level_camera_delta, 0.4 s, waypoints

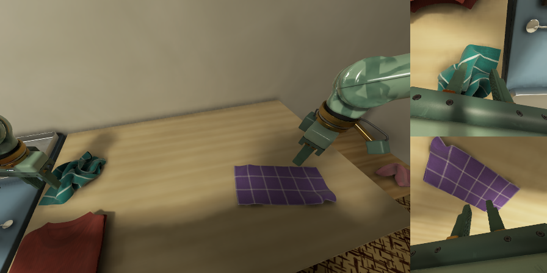R 247 339 300, -10 99 10, -72 -1 -69, 28. L -451 437 282, 1 100 6, -100 1 1, 42. Base. Head 0 42. Camera 1281, 0 67 74, 100 0 0

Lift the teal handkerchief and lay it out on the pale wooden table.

R500500500 L504503500501533500508 B500500500
